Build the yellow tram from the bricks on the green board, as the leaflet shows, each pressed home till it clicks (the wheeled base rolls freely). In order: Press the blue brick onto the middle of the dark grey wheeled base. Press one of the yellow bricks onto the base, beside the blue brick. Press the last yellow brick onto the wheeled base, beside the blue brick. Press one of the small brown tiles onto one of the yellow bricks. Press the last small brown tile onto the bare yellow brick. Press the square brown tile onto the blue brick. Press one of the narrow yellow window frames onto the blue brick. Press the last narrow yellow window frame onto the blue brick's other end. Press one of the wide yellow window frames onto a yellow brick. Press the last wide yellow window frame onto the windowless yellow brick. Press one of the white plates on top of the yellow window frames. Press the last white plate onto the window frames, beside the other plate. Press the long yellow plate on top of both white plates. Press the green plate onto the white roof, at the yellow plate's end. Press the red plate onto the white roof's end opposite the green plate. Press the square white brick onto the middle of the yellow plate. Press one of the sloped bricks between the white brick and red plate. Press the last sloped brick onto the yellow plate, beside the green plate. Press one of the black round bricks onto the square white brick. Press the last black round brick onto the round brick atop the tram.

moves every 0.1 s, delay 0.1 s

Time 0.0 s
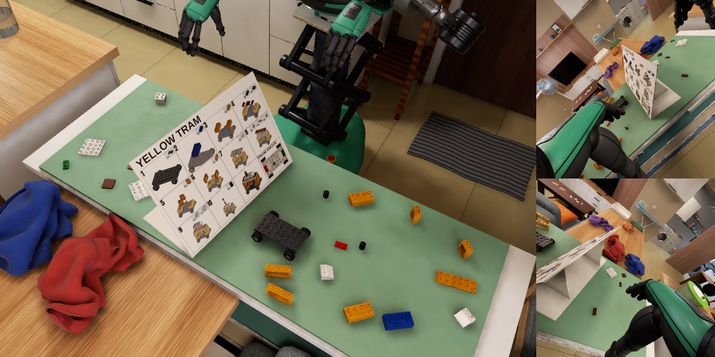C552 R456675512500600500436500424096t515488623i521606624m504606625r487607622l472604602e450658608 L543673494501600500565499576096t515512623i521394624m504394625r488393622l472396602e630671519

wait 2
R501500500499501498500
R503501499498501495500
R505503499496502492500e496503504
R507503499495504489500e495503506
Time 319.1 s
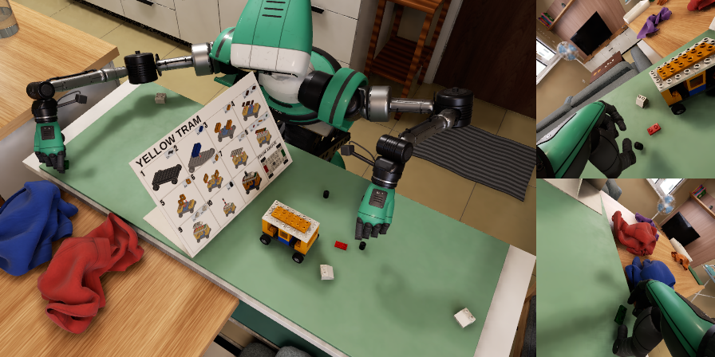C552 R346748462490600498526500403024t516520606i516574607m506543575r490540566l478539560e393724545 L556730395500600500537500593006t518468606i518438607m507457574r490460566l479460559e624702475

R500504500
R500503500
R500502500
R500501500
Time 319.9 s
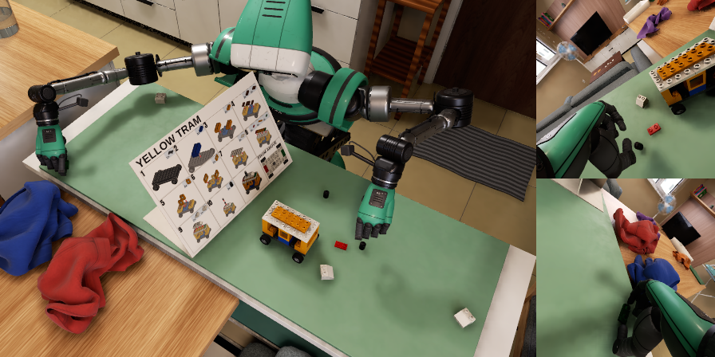C552 R346751462491600498526500403024t516520606i516574607m506543575r490540566l478539560e393725546 L556730395500600500537500593006t518468606i518438607m507457574r490460566l479460559e624702475

R500502500
R500503500i500500501
R500500500
hold
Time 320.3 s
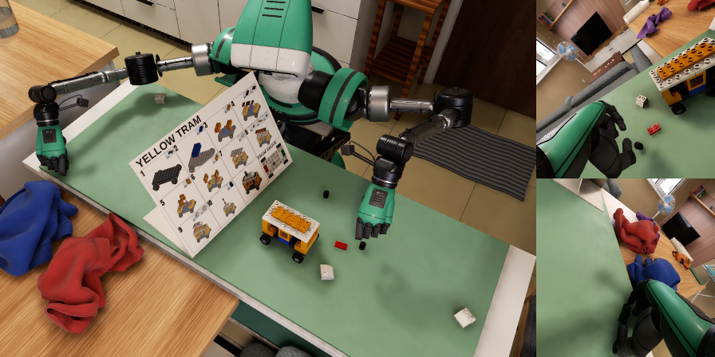C552 R346751462491600498526500403024t516520606i517574607m506543575r490540566l478539560e393725546 L556730395500600500537500593006t518468606i518438607m507457574r490460566l479460559e624702475

Ri500501501
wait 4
Rt501504500i500495500
hold
hold
R500501501t501503500i501495500
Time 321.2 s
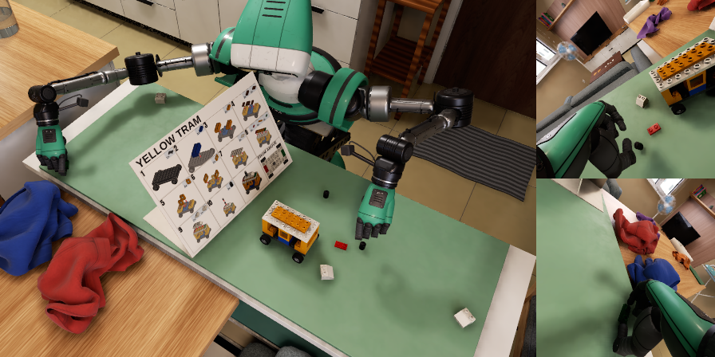C552 R346751461491600498526500403019t517523606i517571607m506543575r490540566l478539560e393725545 L556730395500600500537500593006t518468606i518438607m507457574r490460566l479460559e624702475

hold
Rt500502500i500495500
R500499501t500499500i500499500
R500497501t500502499i501496499m500500498r500500498l500500498
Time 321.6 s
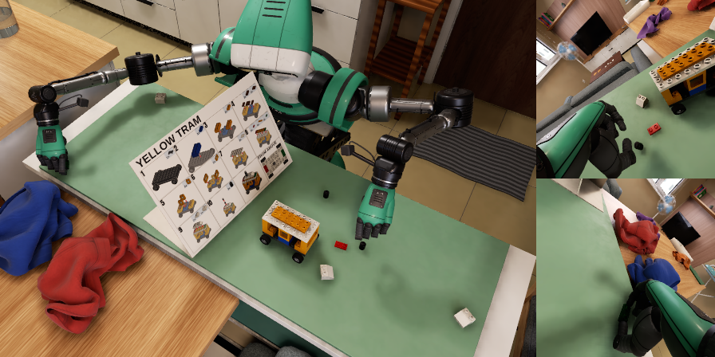C552 R346750462491600498526500403016t517524606i517568608m506543575r490540566l478539560e393725546 L556730395500600500537500593006t518468606i518438607m507457574r490460566l479460559e624702475

R500494500t500506498i501493497m500500497r500500497l501500497
R500490500t500508498i501492497m500500497
R500488500t501510497i502490496m500500497r500500497l501501497
R500488500m500500497r500500497
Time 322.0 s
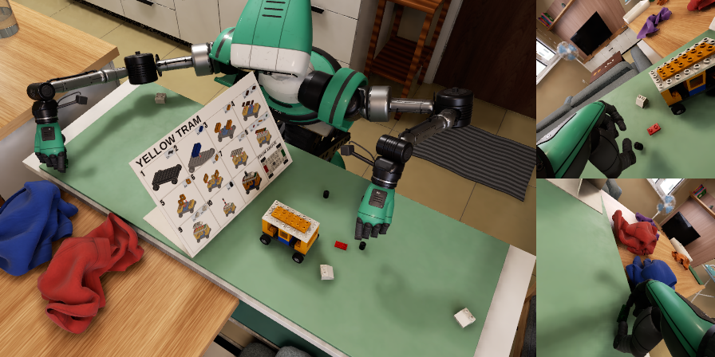C552 R346747462491600498526500403015t517525607i517567607m506543571r490540563l479539557e393723545 L555730395500600500537500593006t518468606i518438607m507457574r490460566l479460559e624702475

R501492500m500500497l501500498
Rm500500497r500500497l500500498
Rm500500497l500500498
hold
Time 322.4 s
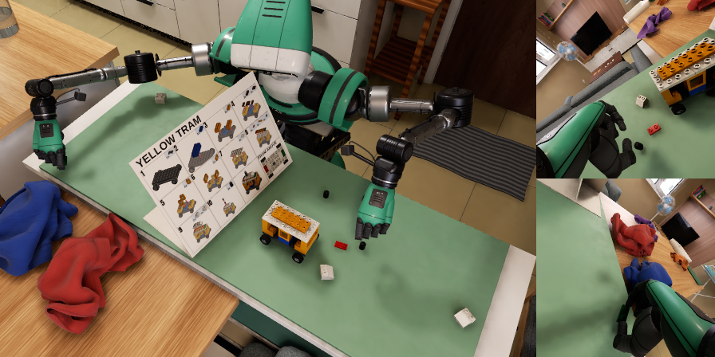C552 R346745462491600498526500403015t518525607i518567607m506543567r490540559l479540554e393722544 L556730395500600500537500593006t518468606i518438607m507457574r490460566l479460559e624702475

R500498500m500500497r500501498l500501498 L500498500
R501490501499501500500 L500492500
R504480503498503499500 L500484501
R510469507497508499500m500501498r500501498l500501498 L501474501
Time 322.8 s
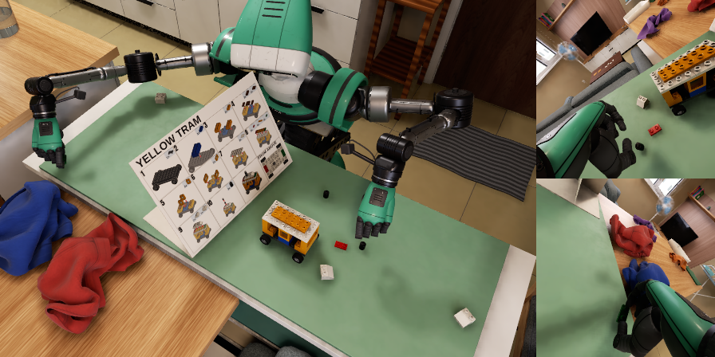C552 R347741462491600497524499403015t518525607i518567607m506543564r490541558l478541552e393722545 L555727395500600500537500593006t518468606i518438607m507457574r490460566l479460559e623703474

R516460510496512498500 L501467501
R520455513494514497500 L501466501
R521454514493515497500i501491497m500501499r500502499 L500469500
R522454514494515498500e499490525 L500476500
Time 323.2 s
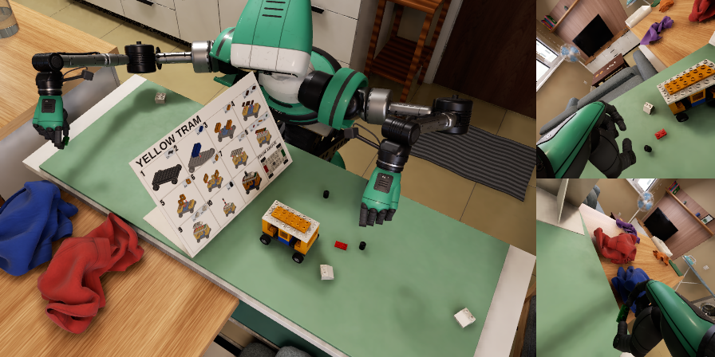C552 R354723467493599490504490401016t518525607i518567608m506545563r490542556l478542551e392720556 L556713395500600500537500593006t518468606i518438607m507457574r490460566l479460559e621704468

R523454514494515498500 L500483500
R523454515493515498500 L500490500
R523454515493515499500
R523454514494515499500
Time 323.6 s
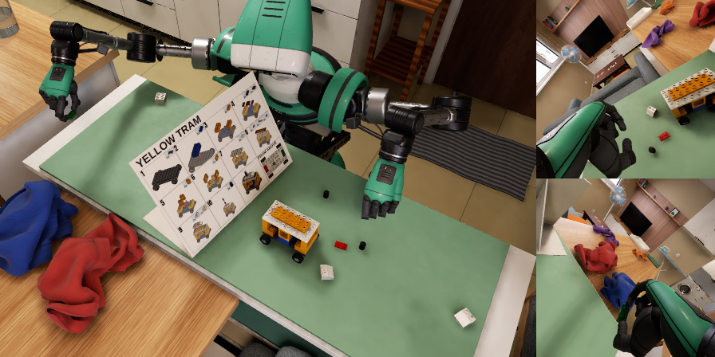C552 R364703473491598482481481404016t518525607i518567608m506545562r490543555l478542550e392716564 L556709395500600500537500593006t518468606i518438607m507457574r490460566l479460559e620700468

R523453513493515499500
R524454513493515500500
R523455514494515501500e502483499
R521458513495513501500e504481496
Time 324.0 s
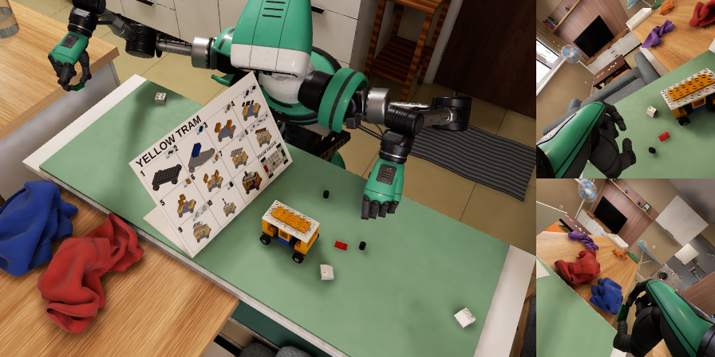C552 R374683479486596475460471413016t518525607i518567608m506545562r490543555l478542550e393710565 L556709395500600500537500593006t518468606i518438607m507457574r490460566l479460559e620700468

R519463511495512501500
R514473508496509501500
R509481505497506501500
R505491503499503500500
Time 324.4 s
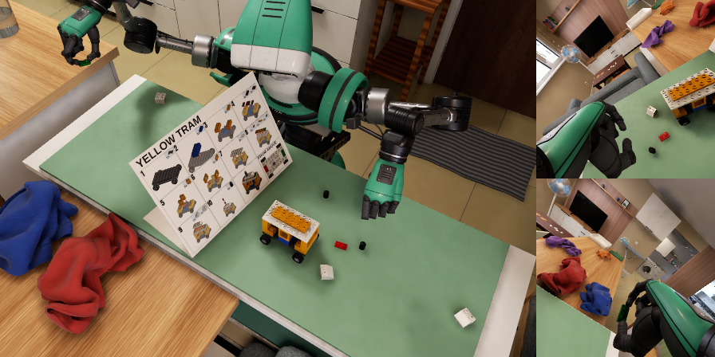C552 R380670482481594471449465421016t518525607i518567608m506545562r490543555l478542550e394704562 L556709395500600500537500593006t518468606i518438607m507457574r490460566l479460559e620700468

hold
hold
hold
hold
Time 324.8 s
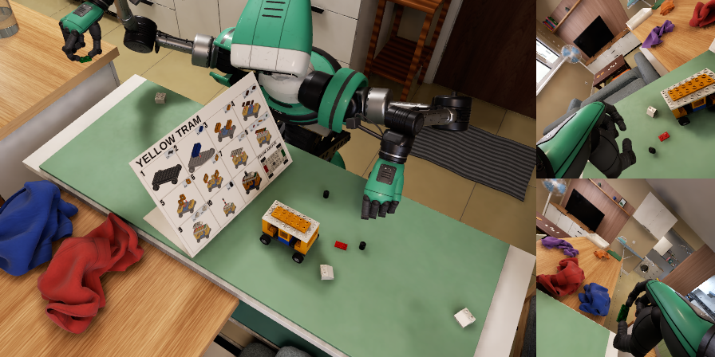C552 R380670482481594471448465422016t518525607i518567608m506545562r490543555l478542550e394703562 L556709395500600500537500593006t518468606i518438607m507457574r490460566l479460559e620700468

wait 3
B499501500
B498505500
B496512500
B493518500
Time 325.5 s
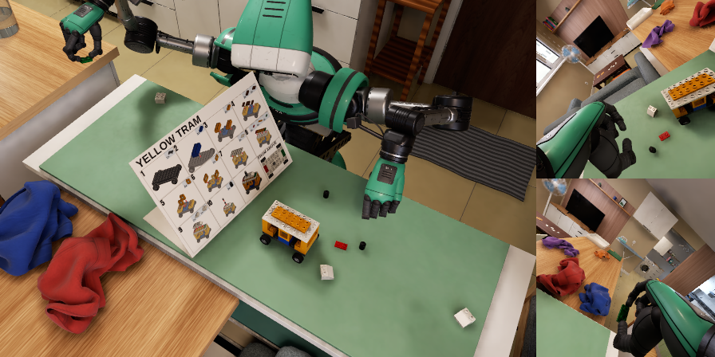C552 R382670482481594471448466422016t518525607i518567608m506545562r490543555l478542550e396703561 L557708394501600500537500593006t518468606i518438607m507457574r490460566l479460559e622700468

B490524500
B488529500
R501499501 B486535500
B484539500
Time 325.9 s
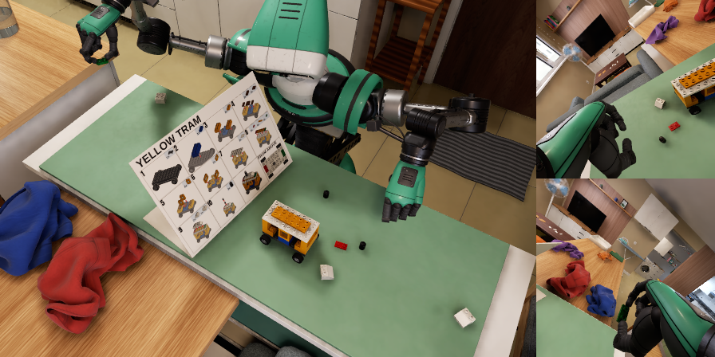C552 R395670480481594471448465422016t518525607i518567608m506545562r490543555l478542550e410703559 L571708392500600500537500593006t518468606i518438607m507457574r490460566l479460559e635700465

B482543500
B481547501
B480550501
L501500500 B479553500
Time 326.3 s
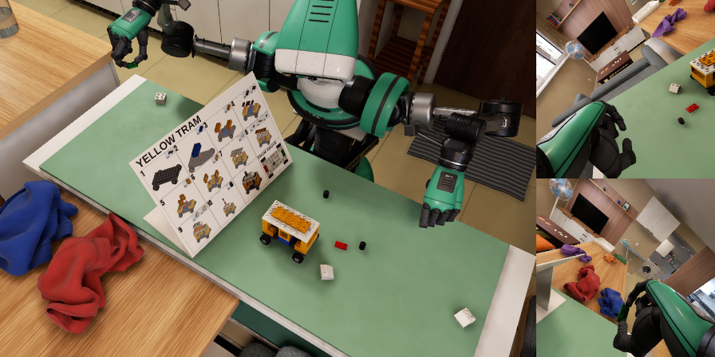C552 R417670476481594471449465422016t518525607i518567608m506545562r490543555l478542550e431703555 L593709388500600500536500593006t518468606i518438607m507457574r490460566l479460559e657700462

B478555500
B477556500
B477556501
B477556500
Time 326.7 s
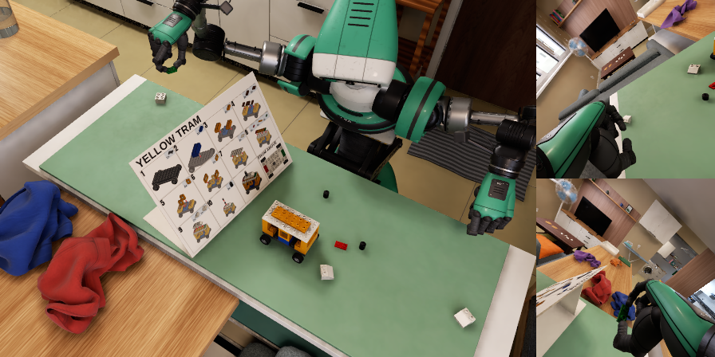C552 R443670471481594471449465421016t518525607i518567608m506545562r490543555l478542550e456703551 L618709384500600500536500593006t518468606i518438607m507457574r490460566l479460559e682700457

B478556500
B478554500
B479552501
B480549501
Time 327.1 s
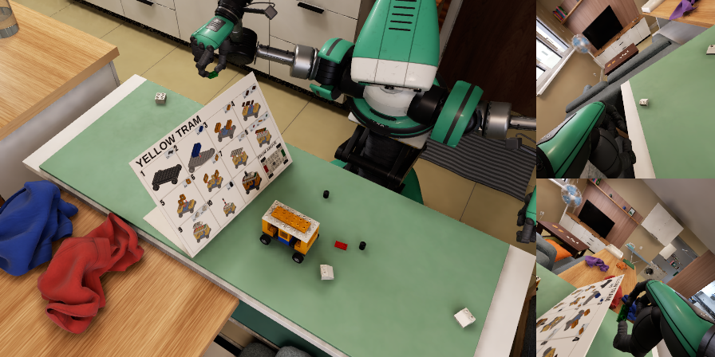C552 R468670466481594471449465421016t518525607i518567608m506545562r490543555l478542550e481703546 L644709379500600500536500593006t518468606i518438607m507457574r490460566l479460559e707700453

B482546500
B483542500
B485538500
B486533500
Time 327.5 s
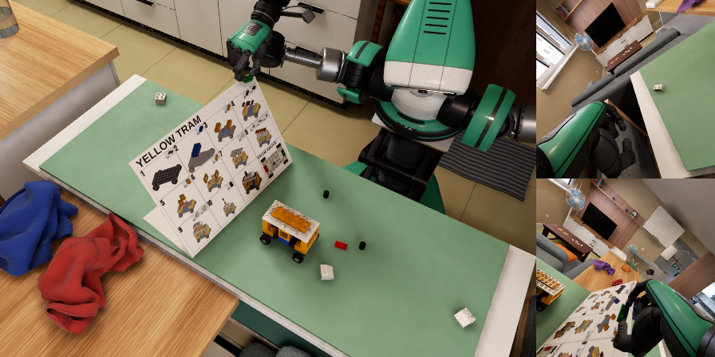C552 R488670463481594471449465421016t518525607i518567608m506545562r490543555l478542550e501703542 L664709376500600500536500593006t518468606i518438607m507457574r490460566l479460559e727700450

B489528500
B491522500
B494516500
B496510500
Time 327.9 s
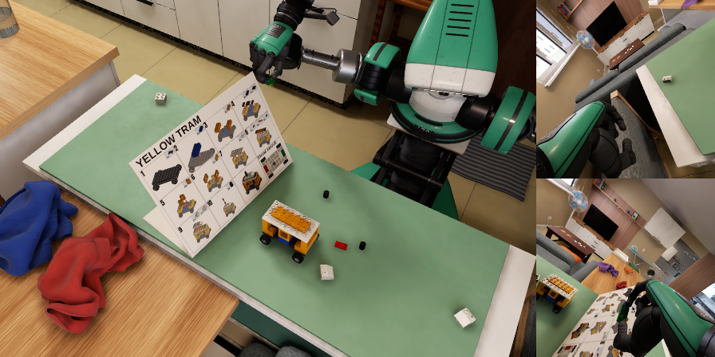C552 R499670461481594471449465421016t518525607i518567608m506545562r490543555l478542550e512703541 L674709374500600500536500593006t518468606i518438607m507457574r490460566l479460559e738700448

hold
hold
Rt502510496i501490495
hold
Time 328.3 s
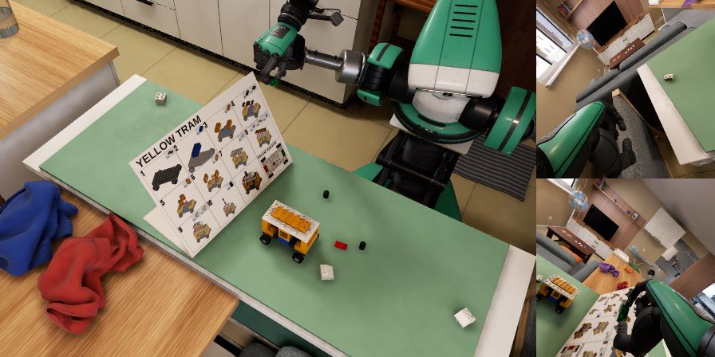C552 R499670461481594471449465421016t518525607i518567608m506545562r490543555l478542550e513703540 L675709374500600500536500593006t518468606i518438607m507457574r490460566l479460559e739700447

hold
R501498500 L501499500
R501493502e500498495 L501493502e501498499
R502484504499500501500e501492492 L501484503499500501500e502491499
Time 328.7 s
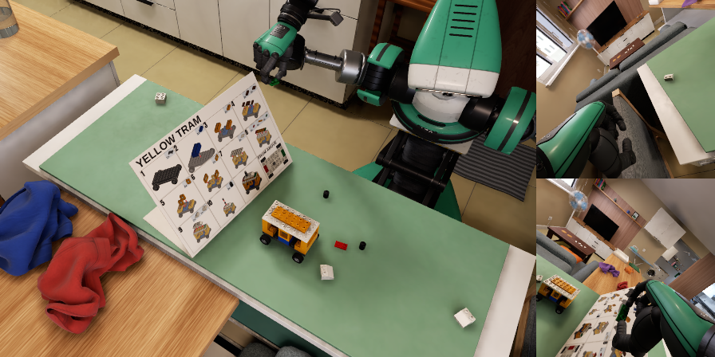C552 R499669461481594471449466421016t519525607i518567608m506545562r490543555l478542550e513703539 L675708374500600500536500593006t518468606i518438607m507457574r490460566l479460559e739700447

R503475504e503484493 L502476503e503479502
R502471504e505479493 L502472502e502469504
R501472502e506477492 L501472501e501465505
R499478499e505480496 L499477500e502468506
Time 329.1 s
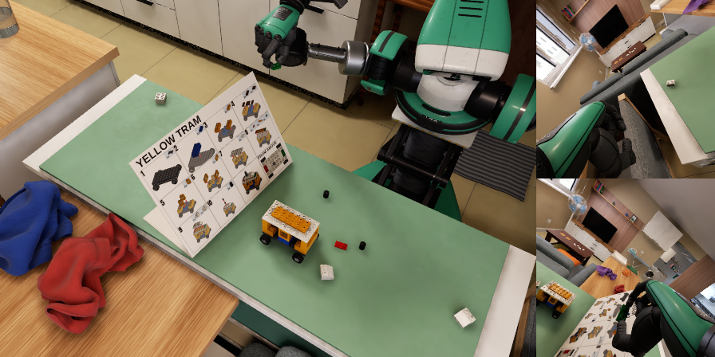C552 R501656463480593470449464422016t519525607i518567608m506545562r490543555l478542550e515694536 L676696375499600499536501593006t518468606i518438607m507457574r490460566l479460559e740688449

R499480499e505481498 L499479499e502470506
R500481499e505482499 L499481499e502472505
R500482499e505482499 L500481500e502472505
R499482499e505483499 L500482499e502471505
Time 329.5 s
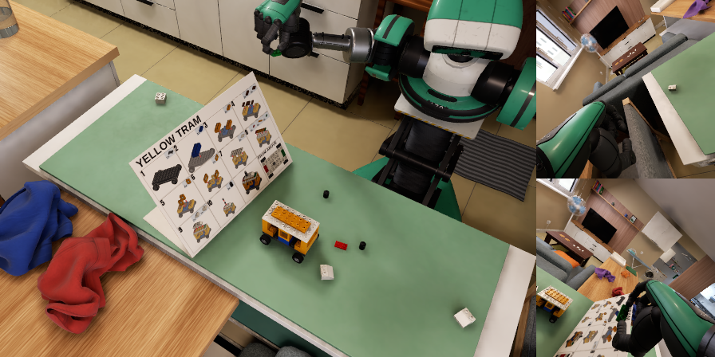C552 R500648462480593470449464422016t519525607i518567608m506545562r490543555l478542550e517686535 L676687375500600499536501593006t518468606i518438607m507457574r490460566l479460559e740675451

R499483498t499510496i501490496e506483498 L499483498e501470504
R498488497501500500500e505486499 L498487498500500500500e501473503
R498496497501500499500e504494497 L498495498501500499500e501483501
R499502497e502501495 L499501499e500495499
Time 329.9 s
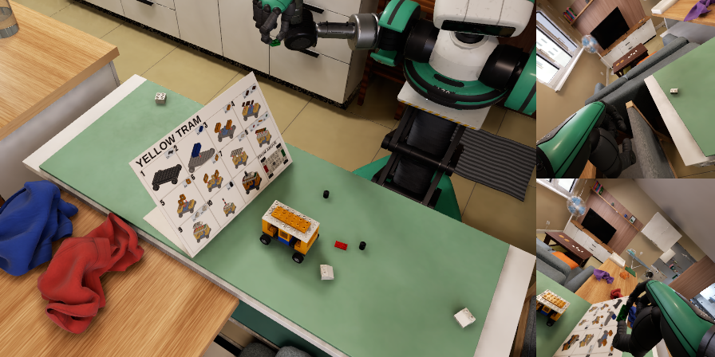C552 R500643461481594471449465421016t519525607i517567608m506545562r490543555l478542550e519680534 L675681374500600500536500593006t518468606i518438607m507457574r490460566l479460559e741663452

R499502498 L499502499e500501499
Le500502500
hold
hold
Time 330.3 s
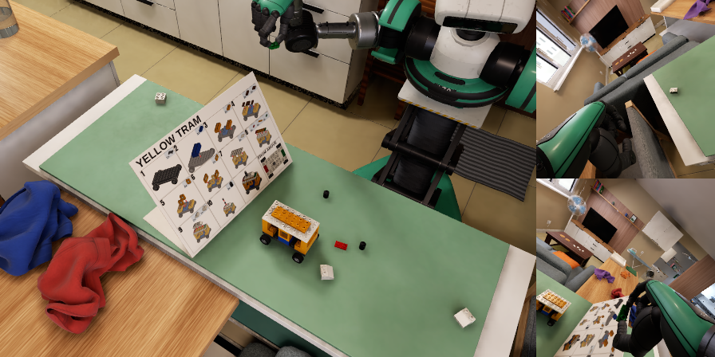C552 R499644461481594471449466421016t518525607i517567608m506545562r490543555l478542550e519681533 L675683373501600500536500593006t518468606i518438607m507457574r490460566l479460559e741664452

Lt503499501i499496503m500500501
Lt524487503i498479510m499500514r500501507l500501501
Lt542470495i500449507m497471546r499493532l499500516
Lt543453482i505433493m497418544r494453553l493479540
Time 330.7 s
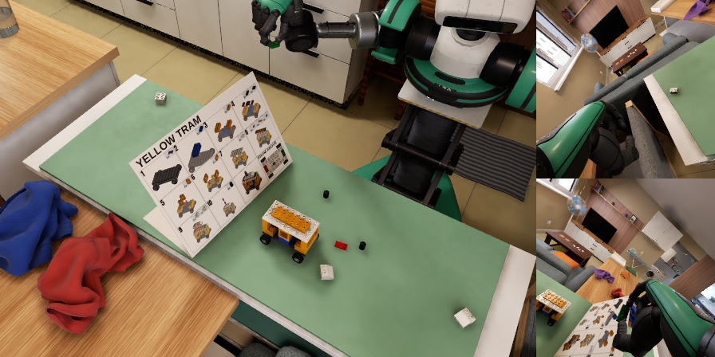C552 R499644461481594471449465421016t518525607i517567608m506545562r490543555l478542550e519681533 L675682374500600500536500593007t540458609i516415618m505455593r489461576l478462563e741664452

Lt523446470i508447485m499398516r494408534l482436537
Lt496452469i508472485m501421487r494408503l481420511
Lt491472480i505491492l487441490
Lt495490491i502500501m500492494r499481487l497477487
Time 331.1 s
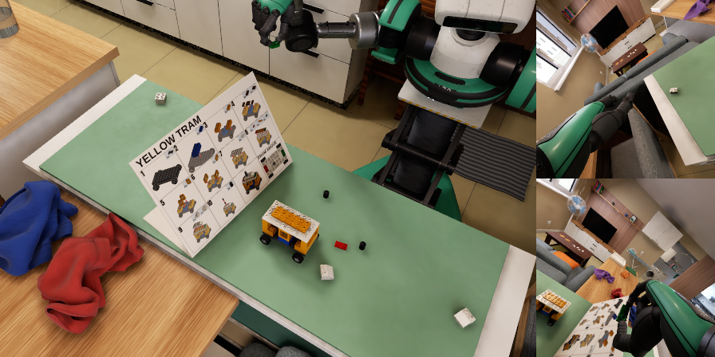C552 R499643461481594471449465421016t518525607i517567608m506545562r490543555l478542550e519681533 L675682374500600500536500593026t561399575i525362602m504353609r483365606l460386594e741663452

Lt499508506i495522517m499520512r500505503l500497497
Lt494523514i491555527m499569515r502544517l502517509
Lt482537514i492579520m501597483r505587498l510558508
Lt469544503i497567506m503579455r506586462l516575480
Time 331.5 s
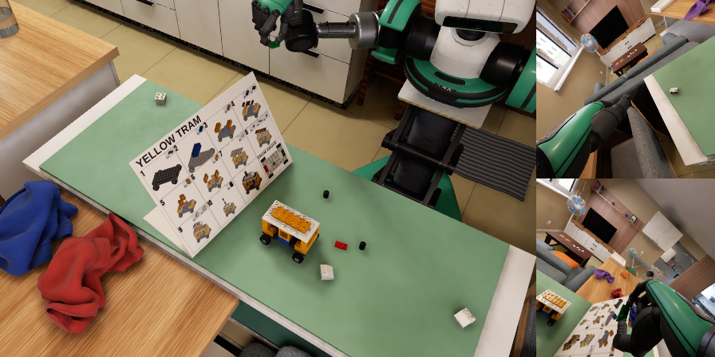C552 R499643461481594471449465421016t518525607i517567608m506545562r490543555l478542550e519681533 L675682374500600500536500593000t552417587i516410628m504419622r485407620l464404601e741663452

Lt471536494m502537452r505553451l514557462
Lt480523494
Lt490511495i500501500l504503485
Rt499510496 Li500498501r501500494l501500494
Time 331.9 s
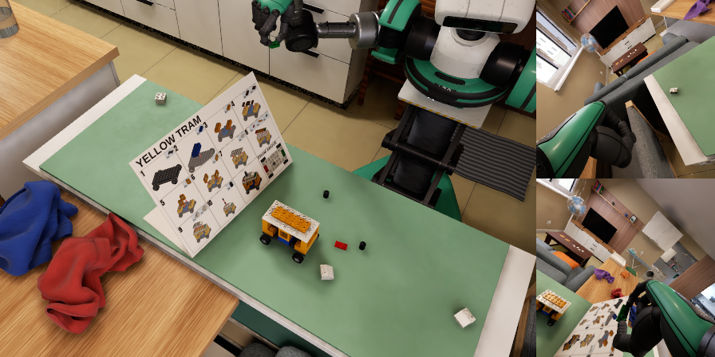C552 R499643461481594471449465421016t518525607i517567608m506545562r490543555l478542550e519681533 L675682374500600500536500593000t528453585i517453624m506456575r490460571l478461564e741664452

L501500500t494502497i500498500r500500495l500500495
L502501500500500501500t498500498i500501500
L503503500501499501500
L504506501501498502500t499500499e504505502
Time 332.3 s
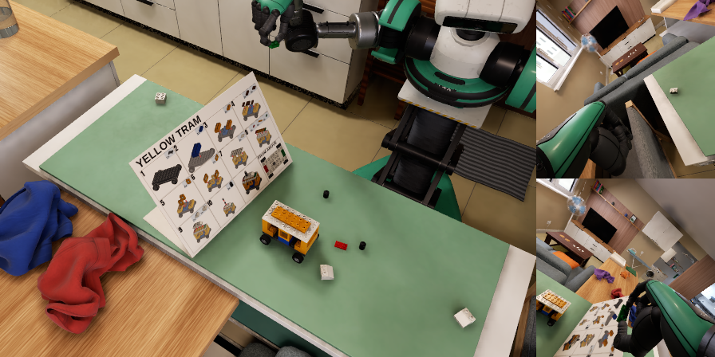C552 R499643461481594471449465421016t517525607i517567608m506545562r490543555l478542550e519681533 L676683374499600501536500593000t522456581i517453624m506456574r490460566l478461559e741665452

L505510501502497503500t499500499e506509503
L505513502502497504500e506514501
L504516502503498504500e506517500
L500518503504498505500e505519499
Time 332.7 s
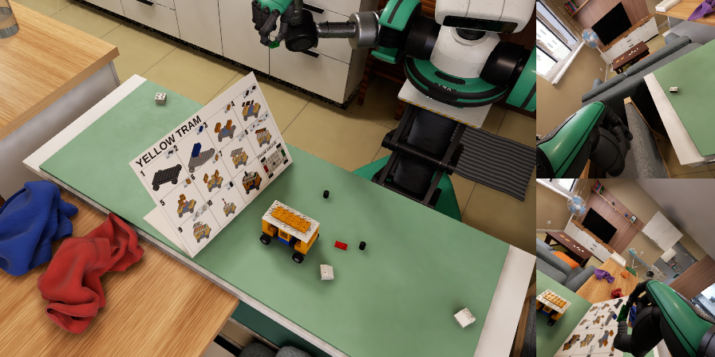C552 R500643461481594471449465421016t517525607i517567608m506545562r490543555l478542550e519681534 L677688375494600504532499595000t521456580i517453624m506456574r490460566l478461559e744670453

L496520504504498505500e503522496
L490522505504500505500e502524495
L483522507504501506500e499524492
L476522509505502506500e497524490
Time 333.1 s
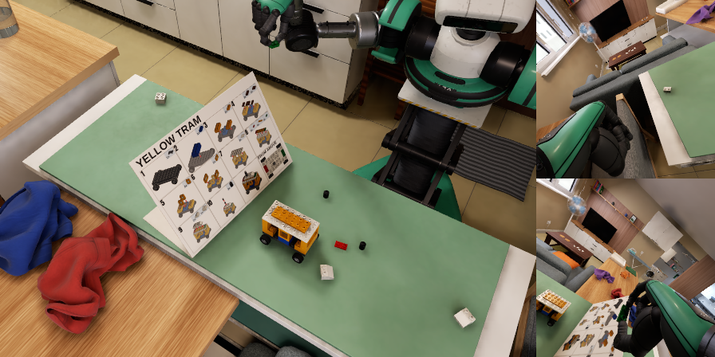C552 R500643461481594471449465421016t517525607i517567608m506545562r490543555l478542550e519681534 L672698377486598510532495595000t521456580i517453624m506456574r490460566l478461559e744681451

L469519511504504505500
Re499500500 L462517514504506504500e488522483
L457513517502507503500e485519481
L452508519501508502500e483514480
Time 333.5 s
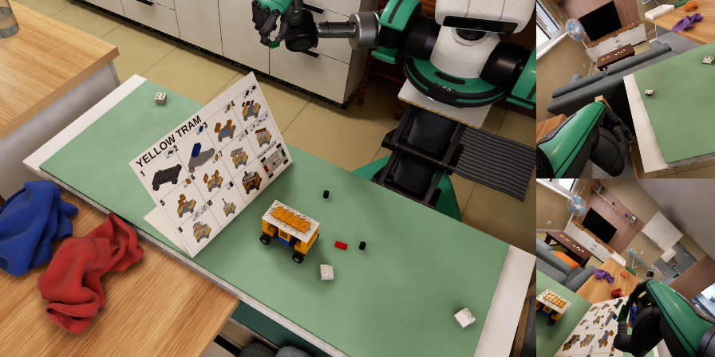C552 R500643461481594471449465421016t517525607i517567608m506545562r490543555l478542550e519681534 L656705383481597516540493592000t521456580i517453624m506456574r490460566l478461559e740690444

L451507522500509501500e478509478
L451503525499510500500e478504479
L453501527498510499500e477499480
L456498528496510498500e477494482
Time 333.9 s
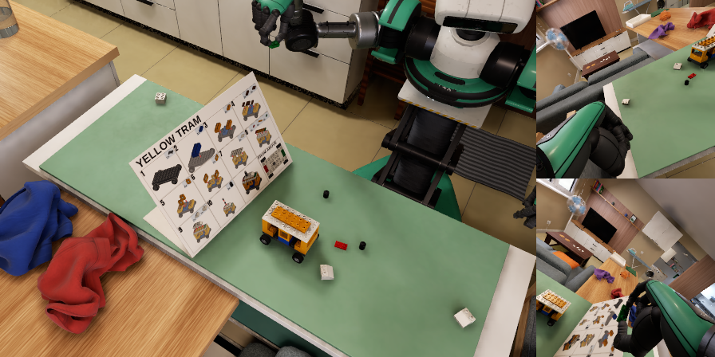C552 R499643461481594471449465421016t517525607i517567608m506545562r490543555l478542550e519681534 L635707393483597518552493585000t521456580i517453624m506456574r490460566l478461559e730692434

L461498528495509497500e478490484
L466498528494508496500e479487486
L471499525494508496500e480487488
L476498522494507496500e483485491
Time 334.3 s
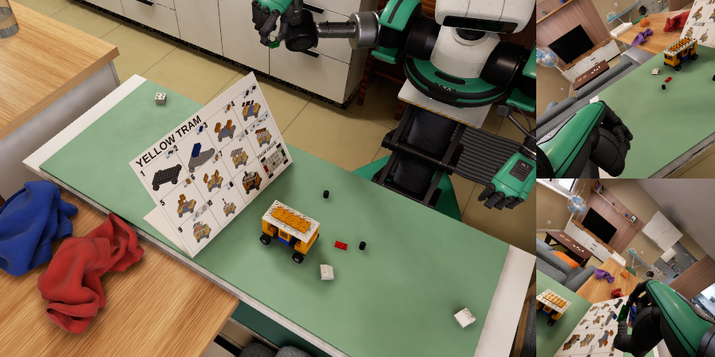C552 R499643461481594471449465421016t517525607i517567608m506545562r490543555l478542550e519681534 L620707405491599511563497578000t521456580i517453624m506456574r490460566l478461559e720687428

L481499519494505496500e485484493
L485499517494504496500e486487494
L489500513495504496500e490488496
L492500510496503497500e493489498
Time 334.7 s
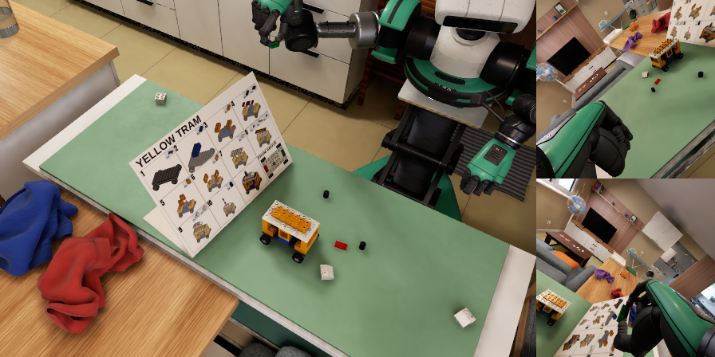C552 R499643461481594471449465421016t517525607i517567608m506545562r490543555l478542550e519681534 L613706411498600503568499573000t521456580i517453624m506456574r490460566l478461559e714681425

L495500507497502498500
hold
R500500500 L500500501
hold
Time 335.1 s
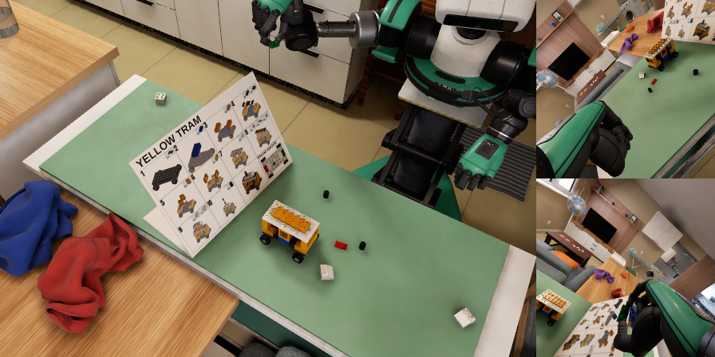C552 R499643461481594471449465421016t517525607i517567608m506545562r490543555l478542550e519681534 L612707413500600500569500572000t521456580i517453624m506456574r490460566l478461559e713679425

hold
hold
R500507495501500499500 L491500498499500502500
R500516488502500499500 L480501496498500505500
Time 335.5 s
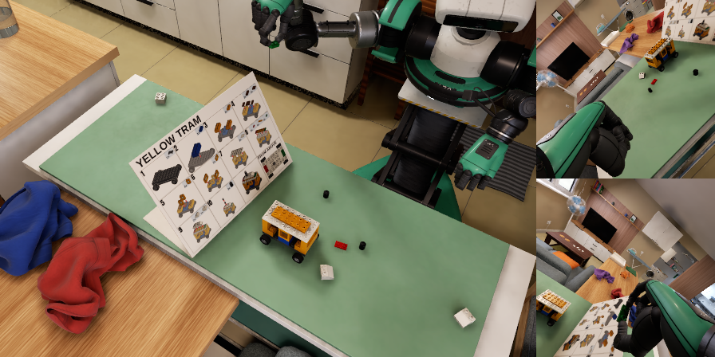C552 R500644460482594471449466421016t517525607i517567608m506545562r490543555l478542550e519681534 L611706413499600499569501572000t521456580i517453624m506456574r490460566l478461559e712679424

R498527480503500498500 L467502493498500507500
R498534474504500496500 L458502491497500509500
R498539471504500496500 L453503490496500511500e472501492
R498540470504500496500 L451504490496500512500
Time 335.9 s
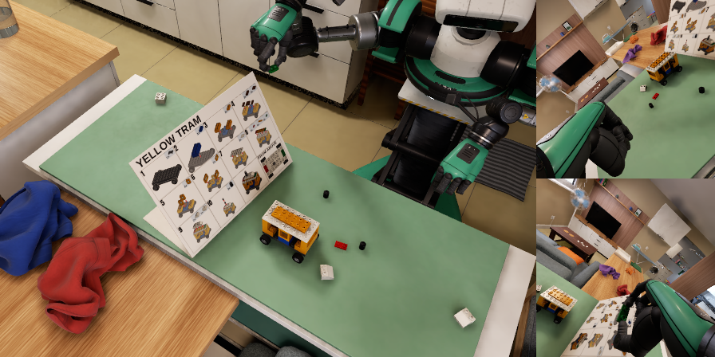C552 R499658450486596477447473420016t517525607i517567608m506545562r490543555l478542550e520687530 L593708409487599495568513572000t521456580i517453624m506456574r490460566l478461559e701680421

R498541470505500496500 L450503490496500512500
R499540469504500496500 L449502489496500512500
R499541469504500496500 L449503489496500512500
R498541470504500496500t499509496i502489495 L450504490496500513500
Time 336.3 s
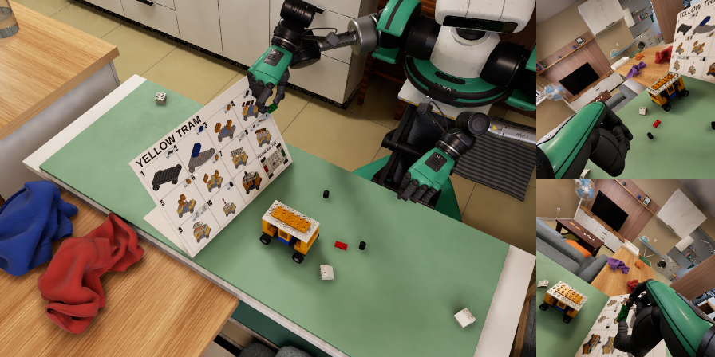C552 R499676437492598483446482418016t517525607i517567608m506545562r490543555l478542550e522693525 L571709404471595490565527571000t521456580i517453624m506456574r490460566l478461559e686683419

R498540470504500496500 L450504489495499513500e466509500
R498541469504500496500 L450504489495499512500e464509503
R498541469504500496500 L449503489496500512500e463512505
R499540470504500496500 L449503489496500513500e462514508
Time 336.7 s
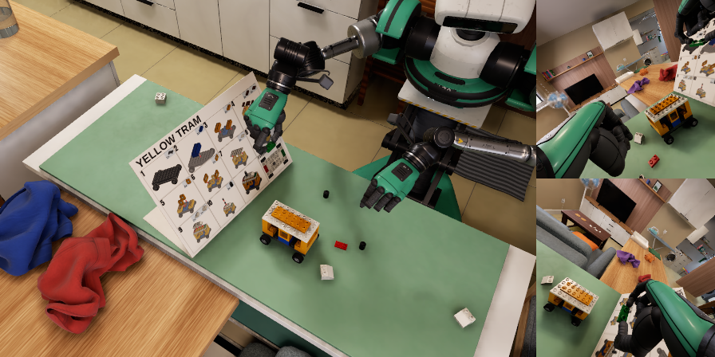C552 R498694423499599490445491417016t517525607i517567608m506545562r490543555l478542550e526697517 L548710399455588485559542569000t521456580i517452624m506456574r490460566l478461559e671687420

R499542471505501496500 L450505489495500513500e461516510
R498540472504501496500 L450505489495500512500
R499539476504500496500 L455508490496499511500
R499535481503500497500 L461509491497499510500
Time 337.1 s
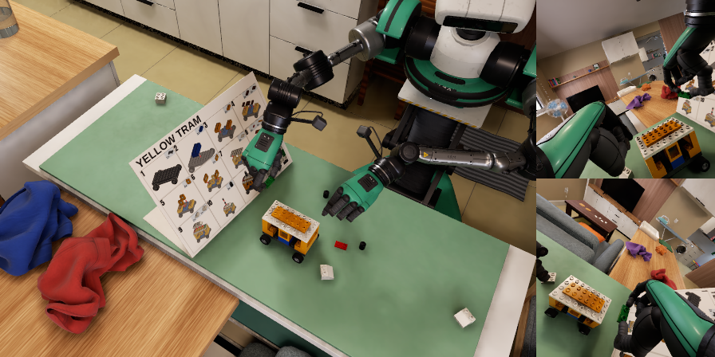C552 R498712412506600497444501417016t517525607i517567608m506545562r490543555l478542550e531698508 L527713394441578480551555566000t521456580i517452624m506456574r490460566l478461559e654694425

R499527488 L474512495498500507500
R500519495500500500500 L487513498498500504500
R501509499 L496508498
hold
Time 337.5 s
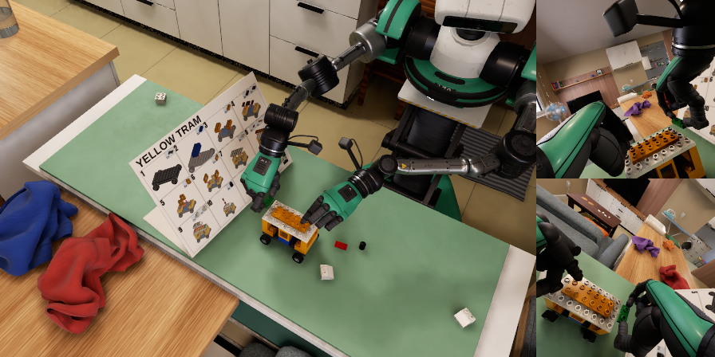C552 R497721409507600499445503417016t517525607i517567608m506545562r490543555l478542550e534700505 L519718393436574478548560564000t521456580i517452624m506456574r490460566l478461559e647699429

L501500500500499501500
hold
hold
hold
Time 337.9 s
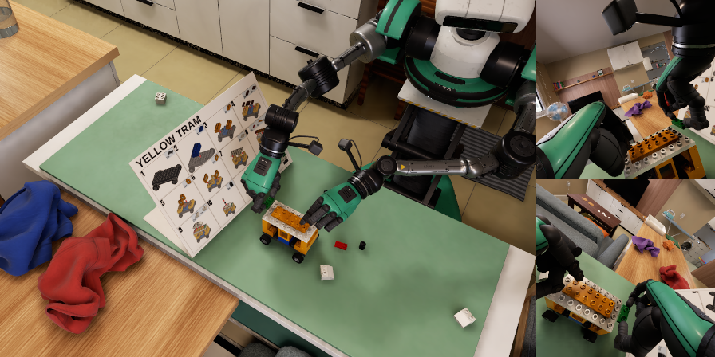C552 R497721409507600499445503417016t517525607i517567608m506545562r490543555l478542550e534700505 L519718393436573478547560565000t521456580i517452624m506456574r490460566l478461559e647699430

R501500499500500499500
R503501499500499499500
R504501498500499499500 L500499500
R503502498500499498500
R502503499
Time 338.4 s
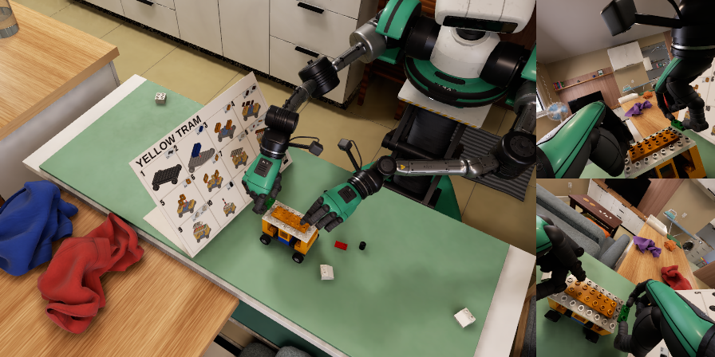C552 R499722408508600499445504416016t517525607i517567608m506545562r490543555l478542550e534700504 L519718393436573478547560565000t521456580i517452624m506456574r490460566l478461559e647699430

R501503500
R500503501
R500503501
R500502500
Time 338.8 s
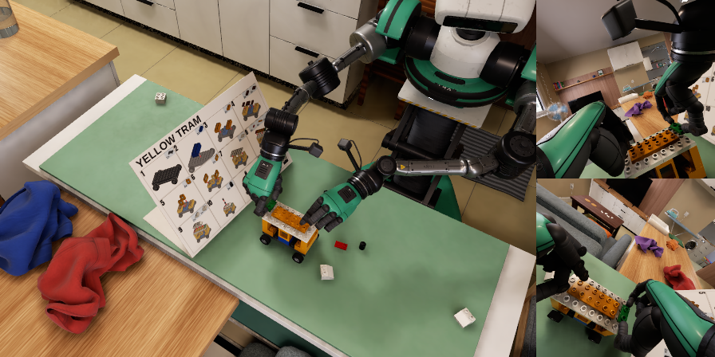C552 R499724408510600499446504416016t517525607i517567608m506545562r490543555l478542550e534701505 L519718393436573478547560565000t521456580i517452624m506456574r490460566l478461559e647699430

R500501500
R500501500
R500502500
R500502500
